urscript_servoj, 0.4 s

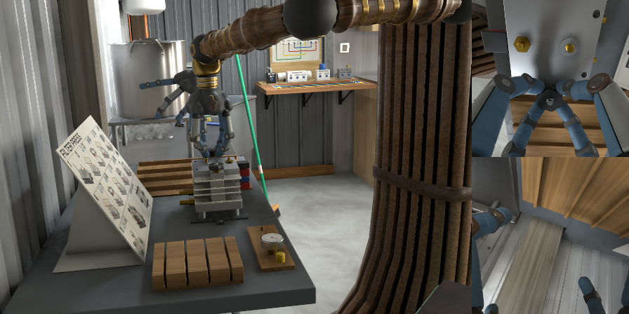R joints 93 80 -103 137 35 -77 8, 581 -505 197, 57 -29 -77, 67 71 22, 150, tips 0 -85 179, 146 0 157, 0 85 179, -146 0 157. L joints 7 88 -100 95 87 -80 -64, 588 -150 148, 0 0 -100, 89 46 0, 31, tips 0 25 177, 26 0 177, 0 -25 177, -25 0 177. Torso joints 452. Base. Camera 1141 1104 484, -43 -86 -25, -89 46 -4
servoj([1.6292, 1.3988, -1.8055, 2.3857, 0.6050, -1.3480, 0.1381]) # right
rq_move(60) # right
set_thumb([0.000, -0.085, 0.179]) # right
set_index([0.146, 0.000, 0.157]) # right
set_middle([0.000, 0.085, 0.179]) # right
set_ring([-0.146, 0.000, 0.157]) # right
servoj([0.1275, 1.5363, -1.7484, 1.6575, 1.5188, -1.3972, -1.1209]) # left
rq_move(214) # left
set_thumb([0.000, 0.025, 0.177]) # left
set_index([0.026, 0.000, 0.177]) # left
set_middle([0.000, -0.025, 0.177]) # left
set_ring([-0.025, 0.000, 0.177]) # left
set_torso([0.452])
set_base([0.000, 0.000, 0.0000])

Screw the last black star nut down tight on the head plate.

servoj([1.6294, 1.3959, -1.8105, 2.3848, 0.5989, -1.3469, 0.1388]) # right
set_index([0.145, 0.000, 0.158]) # right
set_middle([0.000, 0.084, 0.179]) # right
set_ring([-0.147, 0.000, 0.157]) # right
servoj([0.1309, 1.5415, -1.7546, 1.6622, 1.5233, -1.3866, -1.8712]) # left
rq_move(234) # left
set_thumb([0.000, 0.001, 0.163]) # left
set_index([-0.010, 0.000, 0.154]) # left
set_middle([0.000, 0.010, 0.155]) # left
set_ring([0.010, 0.001, 0.154]) # left
set_torso([0.454])
